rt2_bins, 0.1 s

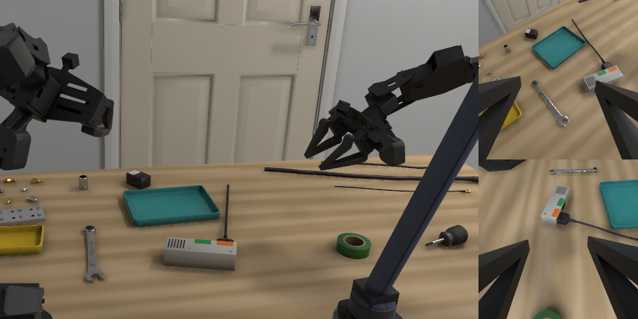R 269 -53 173, 2 77 -63, 100 -3 -1, 52. L 264 340 260, 56 -51 -65, -72 -69 -7, 66. Camera -527 455 535, 85 -38 -37, -38 -92 8

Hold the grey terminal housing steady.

0 130 139 124 124 127 143 54 131 114 114 132 129 107 0
